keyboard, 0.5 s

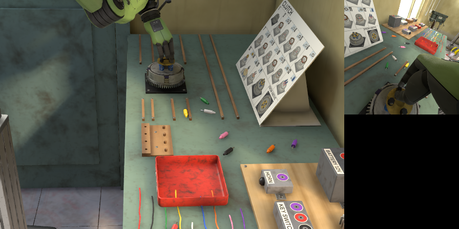R 14 707 1500, 25 97 7, 30 -1 -95, 2, tips 15 34 124, 16 58 126, 6 44 74, -10 40 66. Base. Camera 814, 2 53 85, 100 -3 0

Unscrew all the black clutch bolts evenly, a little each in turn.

> d2 r1 k7 q26 j8 x1 index 0 2 1
